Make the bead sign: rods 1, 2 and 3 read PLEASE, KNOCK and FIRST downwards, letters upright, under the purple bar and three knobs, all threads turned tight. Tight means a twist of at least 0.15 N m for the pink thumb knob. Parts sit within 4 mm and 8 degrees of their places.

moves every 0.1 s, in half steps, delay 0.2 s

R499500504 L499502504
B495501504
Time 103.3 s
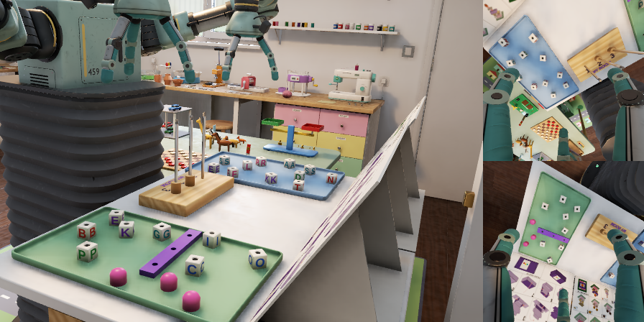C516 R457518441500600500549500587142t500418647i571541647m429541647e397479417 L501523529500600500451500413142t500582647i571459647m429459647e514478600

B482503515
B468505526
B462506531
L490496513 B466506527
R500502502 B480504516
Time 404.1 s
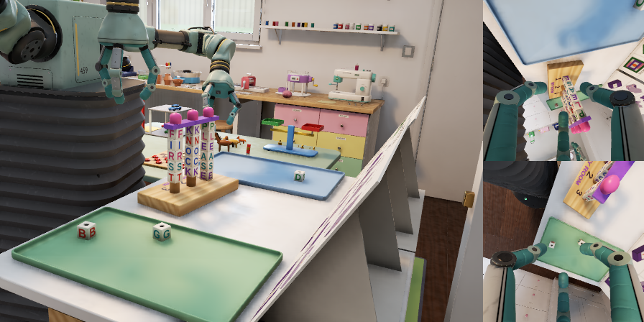C516 R444530463500600501587500450060t500462646i533519647m467519647e397466414 L485558554500579438600500500059t500538647i533481647m468481647e466510660

hold
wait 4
R498502502
hold
hold
hold
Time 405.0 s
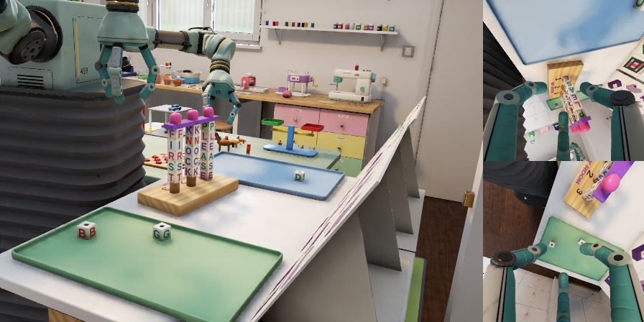C516 R444530462500600500587500450060t500462646i533519647m467519647e397466414 L485558554500579438600500500059t500538647i533481647m468481647e466510660

hold
R499500504
hold
hold
hold
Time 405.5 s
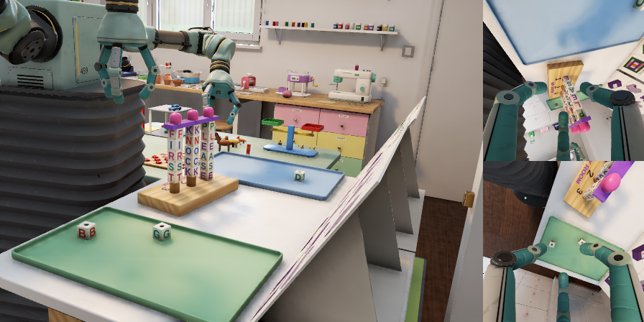C516 R444530462500600500587500450060t500462646i533519647m467519647e396466414 L485558554500579438600500500059t500538647i533481647m468481647e466510660

hold
hold
hold
hold
hold
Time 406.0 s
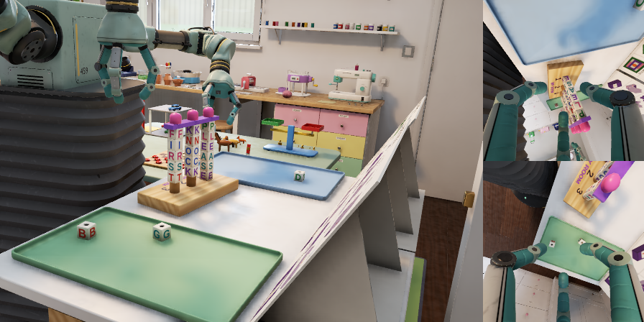C516 R444530462500600500587500450060t500462646i533519647m467519647e397466414 L485558554500579438600500500059t500538647i533481647m468481647e466510660

done
